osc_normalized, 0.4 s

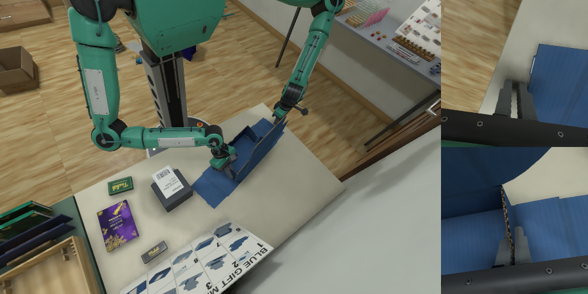R 551 -66 819, 55 10 -83, 18 -98 -1, 3. L 459 323 812, 0 0 -100, 17 -99 0, 9. Base. Camera 749 -364 1613, -36 37 -86, 61 79 9

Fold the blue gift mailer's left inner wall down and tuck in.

[0.000, 0.000, 0.000, 0.000, 0.000, 0.000, 1.00, 0.002, -0.050, 0.095, 0.002, -0.004, 0.017, 0.83, 0.000, 0.000, 0.000]
